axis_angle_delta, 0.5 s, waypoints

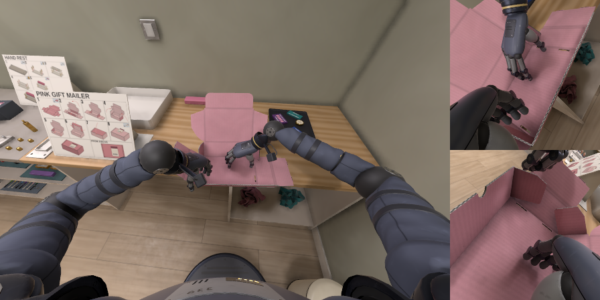R 522 -69 822, 0 0 -100, 3 100 0, 83, tips 15 -3 125, 21 96 126, 4 96 125, -12 97 122, -28 97 106. L 396 86 913, -9 6 -99, -83 55 10, 65, tips 14 -6 125, 21 -86 126, 4 -87 125, -13 -87 122, -27 -89 109. Base. Head 0 49. Camera 129 -1 1374, 66 0 -75, 0 -100 0

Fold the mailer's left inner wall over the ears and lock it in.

right position: 0.1 -0.2 -2.1; rotation: -0.11 0.04 0.99 1.0; gripper: 8.3; thumb: 0.0 0.0 0.0; index: 0.0 0.0 0.0; middle: 0.0 0.2 0.0; ring: 0.0 0.0 0.0; little: 0.0 0.0 0.0
left position: 4.5 -5.2 -6.6; rotation: -0.03 -0.07 1.00 22.8; thumb: 0.0 0.0 0.0; index: 0.0 0.0 0.0; middle: 0.0 0.0 0.0; little: 0.0 0.0 0.0
base: 0.0 0.0 0.0
